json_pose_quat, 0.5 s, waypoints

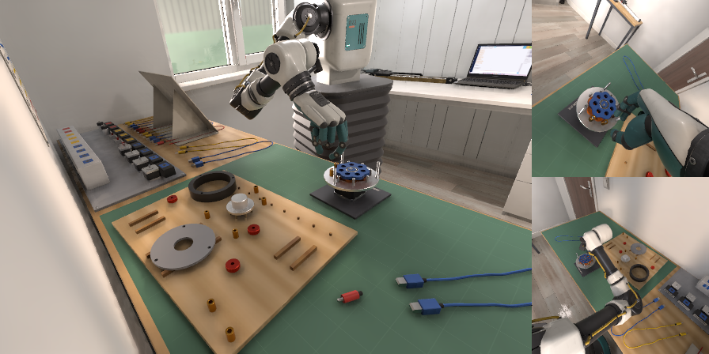R 478 -354 127, -1 0 -100, 89 46 -1, 23, tips 15 28 124, 24 66 125, 6 66 125, -10 40 66, -22 39 60. Base. Camera 983 -661 387, -84 25 -48, 34 94 -9
{"arm": {"position": [0.478, -0.354, 0.127], "rotation": [0.002, -0.519, -0.855, 0.003], "gripper": 0.023, "thumb": [0.015, 0.028, 0.124], "index": [0.024, 0.066, 0.125], "middle": [0.006, 0.066, 0.125], "ring": [-0.010, 0.040, 0.066], "little": [-0.022, 0.039, 0.060]}, "base": [0.000, 0.000, 0.000]}

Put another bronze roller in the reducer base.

{"arm": {"position": [0.458, -0.461, 0.126], "rotation": [0.000, -0.409, -0.912, -0.001], "index": [0.025, 0.067, 0.125], "middle": [0.006, 0.067, 0.125], "little": [-0.021, 0.039, 0.059]}}
